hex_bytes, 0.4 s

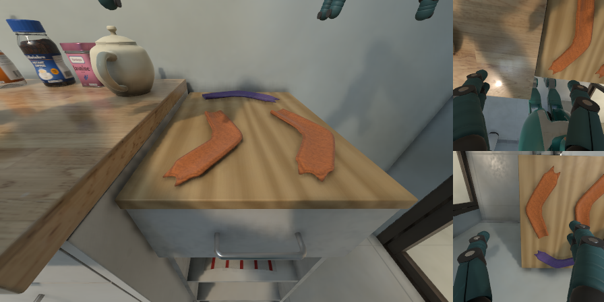R 222 -40 300, 0 100 0, -100 0 -7, 126, tips 0 -75 146, 12 74 147, -12 74 147. L -189 -40 199, 0 100 0, 100 0 7, 126, tips 0 75 145, 12 -74 147, -12 -74 147. Base. Camera 352, 0 59 81, 100 0 0

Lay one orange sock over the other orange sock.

8008008008008008000008008008008008008008008008008008008008008008000008008008008008008008008008008CA651A81
